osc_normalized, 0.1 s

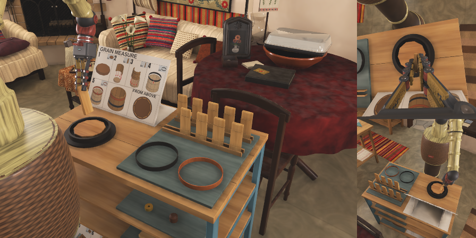R 549 255 195, -40 -13 -91, 4 99 -16, 9. Base. Camera -274 -741 766, 72 46 -51, 53 -85 -1

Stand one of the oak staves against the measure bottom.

[-0.031, 0.070, -0.032, -0.007, -0.008, -0.104, 1.00, 0.000, 0.000, 0.000]
